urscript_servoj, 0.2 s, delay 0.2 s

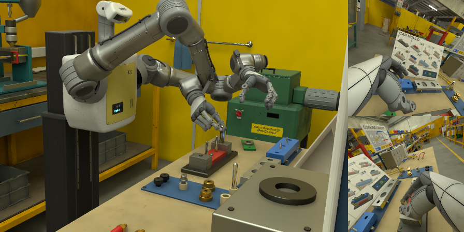R joints 128 21 -115 110 -95 96 38, 552 -70 100, 81 -7 -58, -9 -100 1, 7, tips 16 34 134, 17 65 136, 7 48 68, -11 47 60. L joints 55 52 -27 105 -105 58 -109, 628 55 181, -1 -82 -57, -100 2 0, 71, tips 12 -7 134, 25 -94 136, 7 -95 135, -11 -95 131. Torso joints 566. Base. Camera 963 -1408 484, -39 89 -24, 91 41 3
servoj([2.2304, 0.3640, -2.0120, 1.9158, -1.6590, 1.6789, 0.6670]) # right
rq_move(239) # right
set_thumb([0.016, 0.034, 0.134]) # right
set_index([0.017, 0.065, 0.136]) # right
set_middle([0.007, 0.048, 0.068]) # right
set_ring([-0.011, 0.047, 0.060]) # right
servoj([0.9600, 0.9096, -0.4686, 1.8326, -1.8313, 1.0043, -1.9006]) # left
rq_move(81) # left
set_thumb([0.012, -0.007, 0.134]) # left
set_index([0.025, -0.094, 0.136]) # left
set_middle([0.007, -0.095, 0.135]) # left
set_ring([-0.011, -0.095, 0.131]) # left
set_torso([0.566])
set_base([0.000, 0.000, 0.0000])

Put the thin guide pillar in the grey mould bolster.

servoj([2.2740, 0.5198, -2.0423, 1.9673, -1.7056, 1.6550, 0.5614]) # right
rq_move(217) # right
set_thumb([0.015, 0.028, 0.134]) # right
set_index([0.016, 0.072, 0.136]) # right
set_middle([0.007, 0.047, 0.074]) # right
set_ring([-0.011, 0.044, 0.068]) # right
servoj([0.9617, 0.9085, -0.4697, 1.8315, -1.8317, 1.0055, -1.9000]) # left
set_base([0.000, 0.000, -0.0001])
